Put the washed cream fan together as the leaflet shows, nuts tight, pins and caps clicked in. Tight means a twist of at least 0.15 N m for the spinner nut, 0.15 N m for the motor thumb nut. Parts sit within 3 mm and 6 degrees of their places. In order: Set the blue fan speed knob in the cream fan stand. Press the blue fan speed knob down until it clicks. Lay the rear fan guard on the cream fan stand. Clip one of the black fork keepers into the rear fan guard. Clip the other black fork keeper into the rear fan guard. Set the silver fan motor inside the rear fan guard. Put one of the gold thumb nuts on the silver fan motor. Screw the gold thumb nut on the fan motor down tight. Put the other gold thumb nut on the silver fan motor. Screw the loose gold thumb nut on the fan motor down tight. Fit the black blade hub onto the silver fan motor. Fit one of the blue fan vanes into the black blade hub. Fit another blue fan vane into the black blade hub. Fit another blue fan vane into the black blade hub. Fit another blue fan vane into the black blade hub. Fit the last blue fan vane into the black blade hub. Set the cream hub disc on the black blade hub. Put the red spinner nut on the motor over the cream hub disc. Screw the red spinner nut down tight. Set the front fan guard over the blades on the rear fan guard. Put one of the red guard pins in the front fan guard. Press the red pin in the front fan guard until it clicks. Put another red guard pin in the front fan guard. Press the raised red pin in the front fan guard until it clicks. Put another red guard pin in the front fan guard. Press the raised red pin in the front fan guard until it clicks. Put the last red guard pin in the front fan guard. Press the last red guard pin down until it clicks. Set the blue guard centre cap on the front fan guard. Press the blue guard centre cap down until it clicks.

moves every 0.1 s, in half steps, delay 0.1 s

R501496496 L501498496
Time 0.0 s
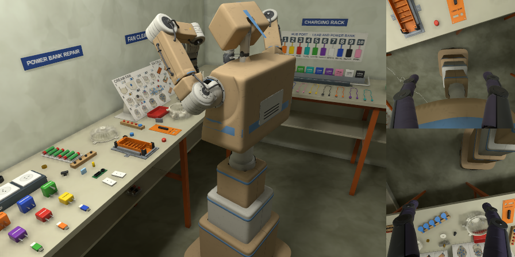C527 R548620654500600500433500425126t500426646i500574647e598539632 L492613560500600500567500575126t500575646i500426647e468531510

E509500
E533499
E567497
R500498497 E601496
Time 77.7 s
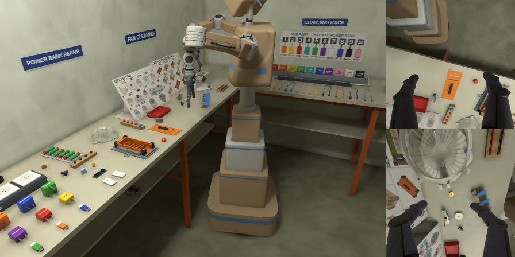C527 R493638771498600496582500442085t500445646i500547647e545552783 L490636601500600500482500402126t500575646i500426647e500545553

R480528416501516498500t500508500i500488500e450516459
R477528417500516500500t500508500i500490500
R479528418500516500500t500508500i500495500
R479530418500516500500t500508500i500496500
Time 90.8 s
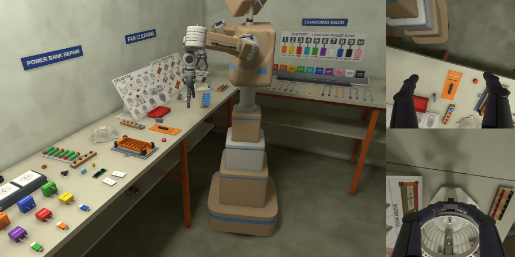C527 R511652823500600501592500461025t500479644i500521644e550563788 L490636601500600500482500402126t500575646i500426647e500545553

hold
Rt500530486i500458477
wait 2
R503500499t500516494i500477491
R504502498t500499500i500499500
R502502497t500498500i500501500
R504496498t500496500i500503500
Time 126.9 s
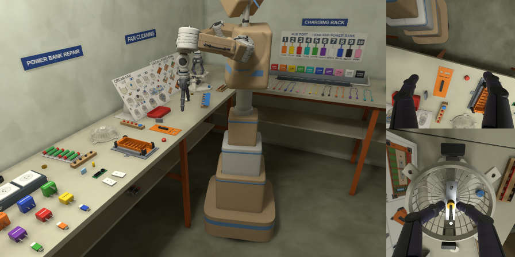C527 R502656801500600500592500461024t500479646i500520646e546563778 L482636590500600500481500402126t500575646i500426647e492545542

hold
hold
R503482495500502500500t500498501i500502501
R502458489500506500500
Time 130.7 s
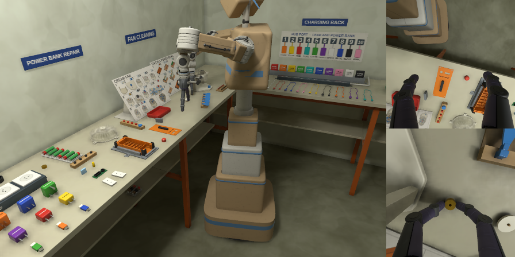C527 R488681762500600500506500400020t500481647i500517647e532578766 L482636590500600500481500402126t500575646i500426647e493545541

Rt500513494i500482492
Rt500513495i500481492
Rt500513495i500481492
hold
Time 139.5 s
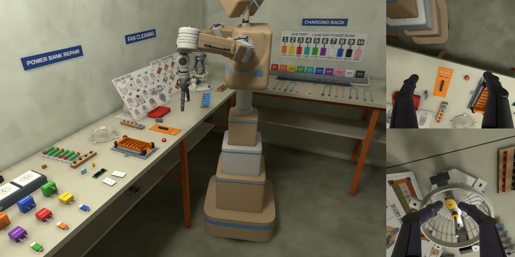C527 R505653810500600500573500432030t500477646i500523646e545567777 L482636590500600500481500402126t500575646i500426647e493545541

R503486495
hold
hold
hold
R504496498500468500500t500505500i500496500
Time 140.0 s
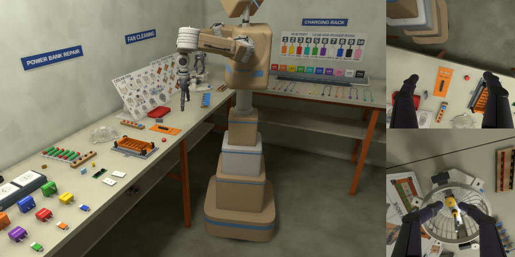C527 R505651809500600500573500432030t500476646i500523646e546566777 L482636590500600500481500402126t500575646i500426647e493545541

R504496498500436500500
R502496497500420500500
R502496497502420501500t500505500i500496500
R502496497500422500500t500504500i500496500
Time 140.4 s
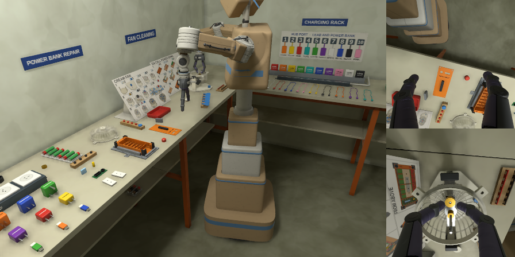C527 R505652810500600500590500456023t500481646i500520646e545565777 L482636590500600500481500402126t500575646i500426647e493545541

R504496498500422500500t500505500
R502496497500420500500t500505500i500496500
R504496498500420500500i500496500
R502496497499422502500t500503500i500496500
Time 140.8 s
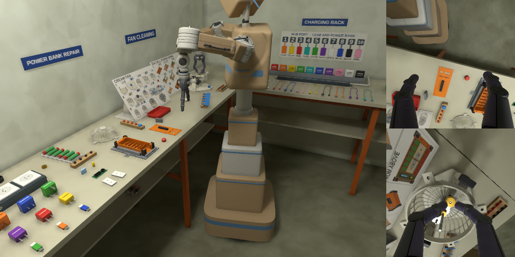C527 R505652810500600500599500511014t500486646i500516646e546563777 L482636590500600500481500402126t500575646i500426647e493545541

R502496497499426502500i500496500
R502496497500452500500t500502499i500498499
R502496497502482501500t500506498i500492497
Rt500502499i500498499
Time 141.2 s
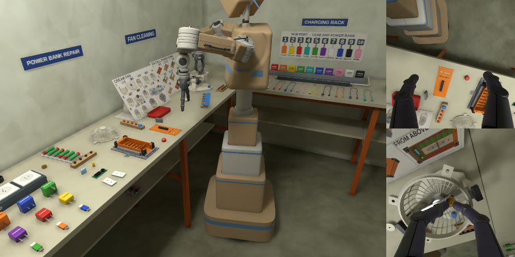C527 R505652810500600500579500562005t500489646i500511646e545561777 L482636590500600500481500402126t500575646i500426647e493545541

R504496498500500500500t500505498i500492497
Rt500497501i500504502
Rt500502499i500497499
R503498495t500501500i500499500
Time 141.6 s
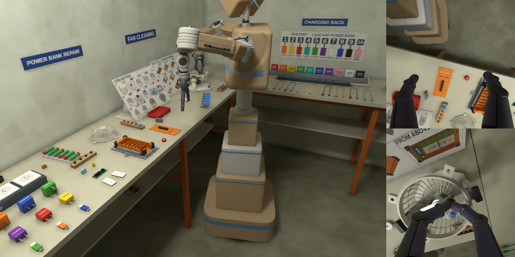C527 R505652810500600500578500563000t500493644i500507644e545561777 L482636590500600500481500402126t500575646i500426647e493545541

R503504495t500506498i500492497
R503510495500508500500t500509496i500487494e492520498
R502506497500548500500t500496502i500503502e490526497
R505502499500592500500
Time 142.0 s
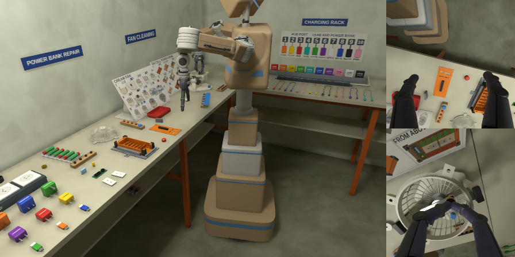C527 R505653810500600500579500562000t500495644i500507644e545563777 L482636590500600500481500402126t500575646i500426647e493545541

R505502499500618500500
R503504499500622500500
R503504499500622500500t500496502
R503504499500622500500t500495502e490512494
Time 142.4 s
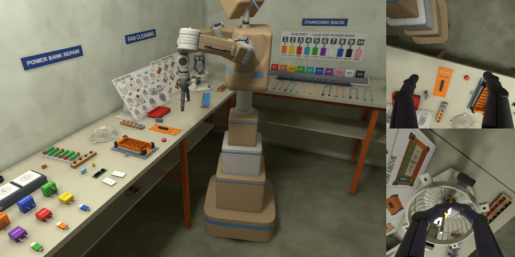C527 R505653809499600500600501493000t500493645i500508645e545566777 L482636590500600500481500402126t500575646i500426647e493546541

R504504498500624500500t500494502i500503502e490504497
R504504498501624498500e491500495
R505504499498624499500t500494502i500504502
R505504499498612499500e490508494
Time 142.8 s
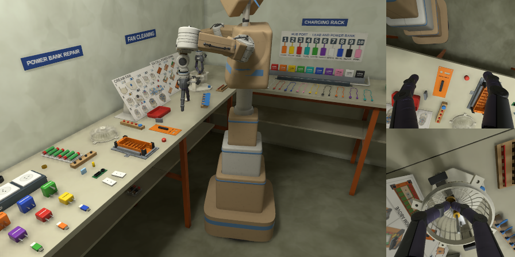C527 R505653809500600500559501419000t500491645i500508646e545567777 L482636590500600500481500402126t500575646i500426647e492545542

R505498499500574500500t500494503
R505490499500524500500t500494503i500506503
R505490499500460500500e498488499
R502492497500410500500t500501500i500502501e493484496
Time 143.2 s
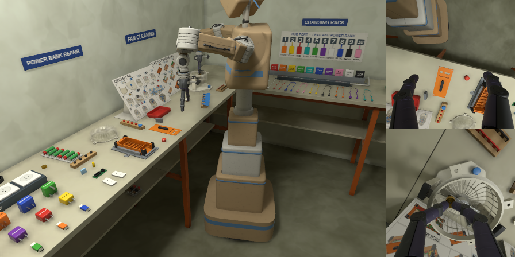C527 R505652810500600500510500401004t500488646i500509647e546567777 L482636590500600500481500402126t500575646i500426647e493545542

R501494494500384500500t500503499i500498499e491486495
R503496495502380501500t500504498
R504496498502380501500
R504496498500380500500e490498497
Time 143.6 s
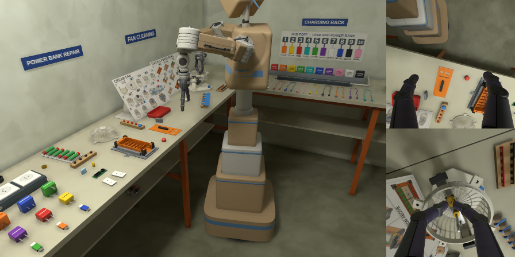C527 R505652810500600500575500434007t500488647i500511648e546563777 L482636590500600500481500402126t500575646i500426647e493545541

R502496497500380500500i500499499
R502496497502378501500e497506498
R502494497502380501500
R504498498500390500500
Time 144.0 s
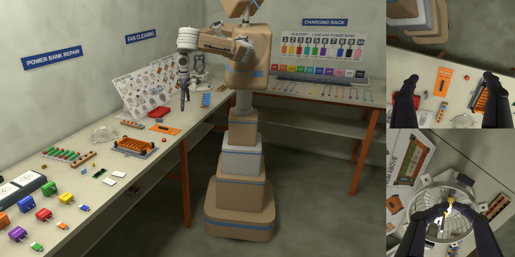C527 R505652810500600500599500515004t500490646i500510647e546563777 L482636590500600500481500402126t500575646i500426647e493545541

R502504497500426500500e489508496
R502508497500478500500
R505508496500542500500
R503504495500592500500i500501501
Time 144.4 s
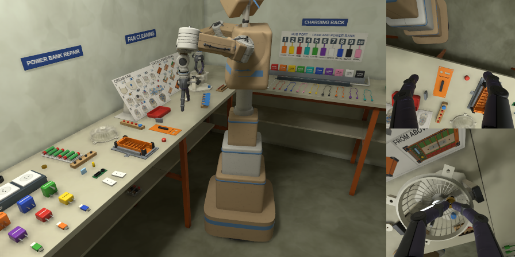C527 R505653810500600500579500561003t500489646i500509646e545563777 L482636590500600500481500402126t500575646i500426647e493545542

R503504495500618500500t500503499i500497499
R502504497500624500500t500508496i500490496
R502504497499622502500t500513494i500483492
R504502498500624500500i500485493
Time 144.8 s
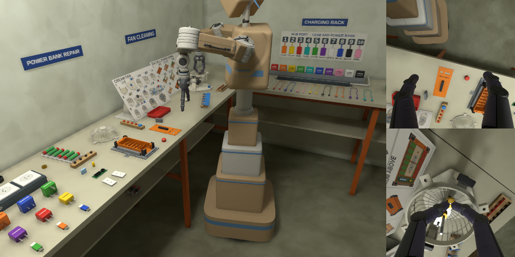C527 R505653810500600500600500504003t500490646i500509645e545566777 L482636590500600500481500402126t500575646i500426647e493545542

R508500498498626499500e493502496
R509500496498624499500t500509496i500489495
R509500496500622500500t500497502i500506503e498504499
R509500496499618497500e495504497
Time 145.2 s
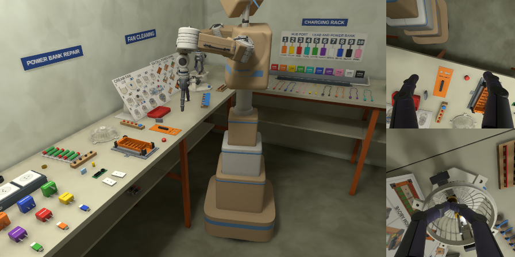C527 R504653810499600500560500420000t500492644i500504643e545567777 L482636590500600500481500402126t500575646i500426647e493545541

R507494495498576499500e493496496
R507488495499524497500t500498501e493490496
R505488496500460500500e497486498
R505494496500410500500i500501501
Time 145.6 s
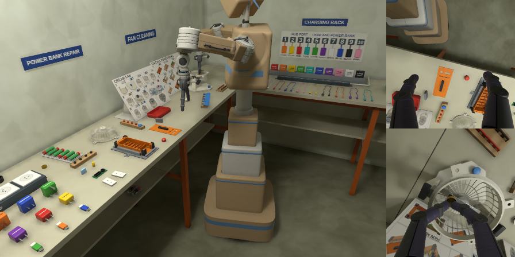C527 R505652810499600500510500401002t500490646i500508646e545566777 L482636590500600500481500402126t500575646i500426647e493545541

R502494497502386501500
R503496495502380501500
R502494497500378500500
R504496498500380500500e490496497
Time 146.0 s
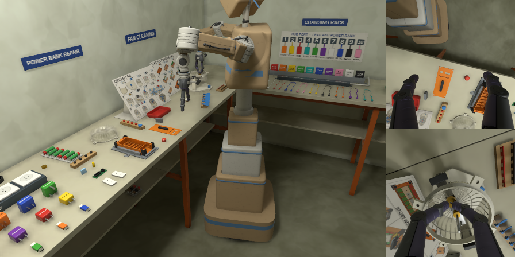C527 R505652810500600500567500426004t500489646i500510647e546563778 L482636590500600500481500402126t500575646i500426647e493545542

R502496497502378501500e496502495
R504496498502378501500
R504496498500378500500e490502497
R502498497500386500500
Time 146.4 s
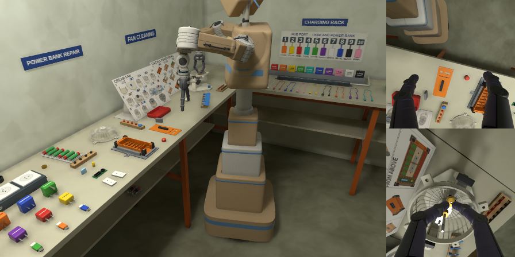C527 R505652810500600500599500513004t500489646i500510647e546562778 L482636590500600500481500402126t500575646i500426647e492545542

R502504497500426500500e490512497
R502508497502480501500
R505506496500544500500
R503504495499592502500
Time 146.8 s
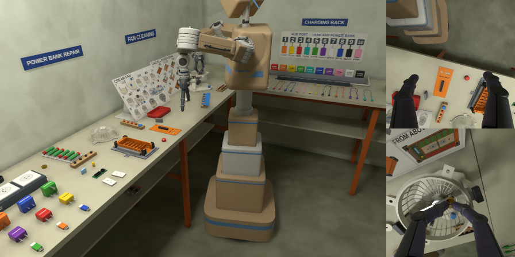C527 R505653810500600500579500561003t500489646i500509646e546563777 L482636590500600500481500402126t500575646i500426647e493545541

R502504497500616500500
R502504497498622499500
R503504495498622499500i500502502
R503504495500622500500
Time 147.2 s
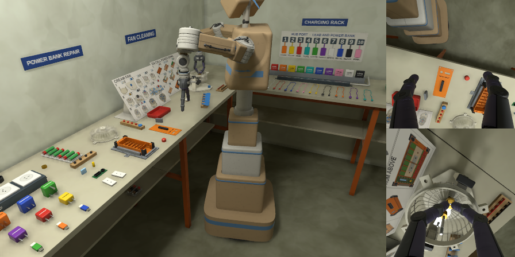C527 R505653810500600500600500493003t500489646i500509646e545566777 L482636590500600500481500402126t500575646i500426647e493545541

R503504495500624500500i500503502e495506497
R502504497499624502500
R500504496500624500500i500504502e493502496
R502502497500616500500
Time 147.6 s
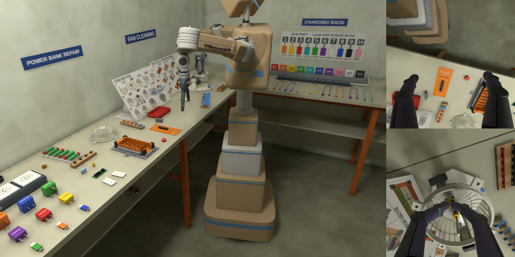C527 R505653810500600500560500420002t500489646i500508646e545567777 L482636590500600500481500402126t500575646i500426647e493545542

R499496497500574500500i500505503
R501490498500526500500
R502490497500460500500
R505492496502410501500i500502501
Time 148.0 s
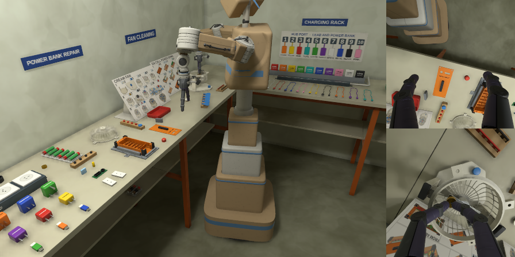C527 R505652810500600500511500401004t500489646i500510647e544567777 L482636590500600500481500402126t500575646i500426647e493545542

R505494496502384501500i500498499
R505496496500382500500
R503496495500378500500
R500496496500378500500
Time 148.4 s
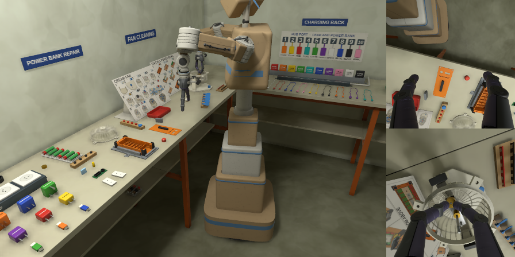C527 R505652810500600500574500433005t500489646i500511648e546565777 L482636590500600500481500402126t500575646i500426647e493545541

R502496497500380500500i500499499
R502496497500378500500
R504496498499380502500e494500499
R504496498499388502500
